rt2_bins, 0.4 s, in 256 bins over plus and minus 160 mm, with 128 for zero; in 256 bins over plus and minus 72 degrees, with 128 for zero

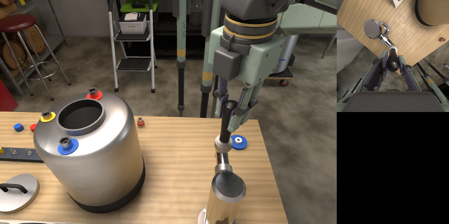R 542 -422 280, 0 0 -100, -97 -23 0, 26. Base. Camera 744 -640 553, -66 31 -69, 46 89 -4

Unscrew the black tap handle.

0 128 128 128 128 128 145 217 128 128 128
